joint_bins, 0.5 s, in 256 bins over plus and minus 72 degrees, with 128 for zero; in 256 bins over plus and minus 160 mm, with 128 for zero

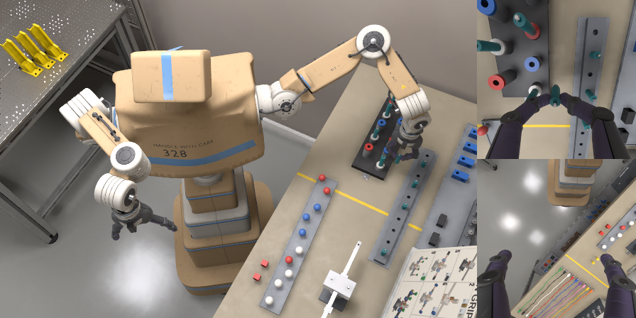R joints 157 -10 -146 67 -64 85 60, 387 -131 1257, 0 0 -100, 0 100 0, 126, tips 0 -74 146, 0 74 147. L joints 30 123 -61 102 -57 21 -40, 130 652 964, 0 1 -100, 56 83 1, 8, tips 0 11 145, 0 -14 146. Torso joints 516. Base. Camera 851 146 2365, -50 -1 -87, 12 99 -8

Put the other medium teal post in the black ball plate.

128 128 128 128 128 128 128 255 128 128 128 128 128 128 139 141 108 139 136 127 122 0 128 128 128 128 128 128 128 128 128 128
